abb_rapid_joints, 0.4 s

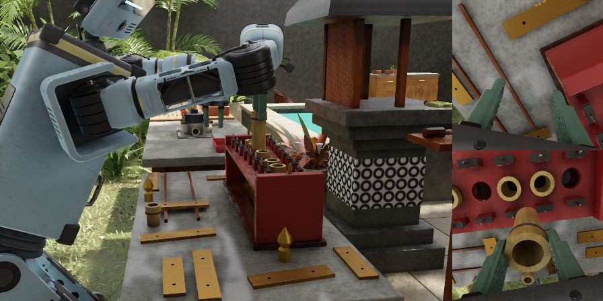R joints 132 29 -86 86 103 -102 74, 538 -148 335, -1 1 -100, -27 -96 0, 45. L joints 130 38 -104 71 102 -88 -118, 618 296 240, 0 0 -100, 50 -86 1, 53. Torso joints 403. Base. Camera -147 -1200 506, 47 86 -22, 88 -48 -1
T_ROB_R: MoveAbsJ [131.6,29.4,-85.8,86.3,102.7,-101.9,74.4], vmax, fine, tool0;
T_ROB_R: g_MoveTo 45.1;
T_ROB_L: MoveAbsJ [130.4,37.7,-104.1,70.6,102.0,-87.7,-118.5], vmax, fine, tool0;
T_ROB_L: g_MoveTo 52.8;
Set_torso [403.0];
Set_base [0.0,0.0,0.0];

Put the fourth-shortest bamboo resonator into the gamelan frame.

T_ROB_R: MoveAbsJ [128.8,14.0,-87.1,62.2,98.1,-100.2,69.4], vmax, fine, tool0;
T_ROB_R: g_MoveTo 35.6;
T_ROB_L: MoveAbsJ [130.4,37.7,-104.1,70.6,102.0,-87.7,-118.4], vmax, fine, tool0;
Set_base [-0.1,-0.1,0.0];
